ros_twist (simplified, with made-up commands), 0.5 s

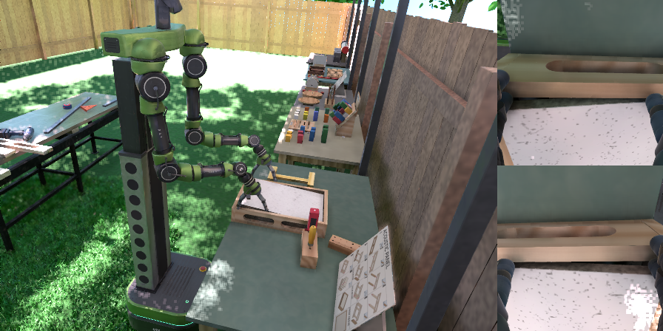R 467 18 889, 5 6 -100, -100 -5 -6, 126, tips 0 -74 146, 12 73 147, -12 74 146. L 463 344 888, 6 -9 -99, 100 -4 6, 126, tips 0 74 145, 12 -74 146, -12 -74 147. Base. Camera 711 -1388 1867, -17 87 -46, 97 22 6

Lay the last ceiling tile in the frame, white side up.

right_twist: {linear: {x: 0.000, y: -0.040, z: 0.003}, angular: {x: 0.00, y: 0.00, z: 0.00}}
right_gripper: {position: 0.126}
right_thumb: {thumb_x: 0.000, thumb_y: 0.000, thumb_z: 0.000}
right_index: {index_x: 0.000, index_y: 0.000, index_z: 0.000}
right_middle: {middle_x: 0.000, middle_y: -0.002, middle_z: 0.001}
left_twist: {linear: {x: 0.000, y: 0.035, z: 0.005}, angular: {x: 0.00, y: 0.00, z: 0.00}}
left_gripper: {position: 0.126}
left_thumb: {thumb_x: 0.000, thumb_y: 0.000, thumb_z: 0.000}
left_index: {index_x: 0.000, index_y: 0.000, index_z: 0.000}
left_middle: {middle_x: 0.000, middle_y: 0.000, middle_z: 0.000}
cmd_vel: {linear: {x: 0.000, y: 0.000}, angular: {z: 0.000}}
